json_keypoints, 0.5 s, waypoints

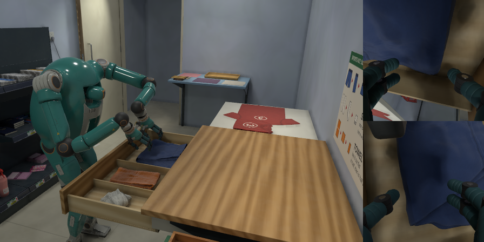R 465 -66 807, 25 51 -83, 97 -13 21, 66, tips 0 -42 146, 12 41 147, -12 41 147. L 466 96 808, 25 42 -87, -97 12 -22, 66, tips 0 42 145, 12 -41 147, -12 -41 147. Base. Camera 1069 -1417 1476, -26 91 -33, 96 29 3
{"right": {"points": [435.6, -127.0, 906.6, 423.7, -60.5, 798.6, 506.7, -71.7, 816.4], "thumb": [0.0, -42.1, 145.7], "index": [11.5, 40.6, 146.9], "middle": [-11.5, 40.6, 146.8]}, "left": {"points": [435.7, 45.3, 912.0, 423.9, 101.3, 798.1, 507.1, 91.4, 817.0], "thumb": [0.0, 42.2, 145.5], "index": [11.5, -41.0, 146.7], "middle": [-11.5, -40.7, 146.7]}, "base": [0.0, 0.0, 0.000]}

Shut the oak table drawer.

{"right": {"points": [437.6, -119.0, 1038.7, 465.0, -53.8, 932.7, 537.7, -77.5, 971.6], "thumb": [0.0, -41.8, 145.7], "index": [11.5, 41.6, 146.8], "middle": [-11.5, 41.5, 146.6]}, "left": {"points": [438.6, 54.8, 1046.5, 465.2, 106.1, 932.9, 538.5, 87.2, 974.2], "thumb": [0.0, 42.5, 145.4], "index": [11.5, -41.3, 146.1], "middle": [-11.5, -41.1, 146.1]}, "base": [0.1, 0.0, 0.000]}
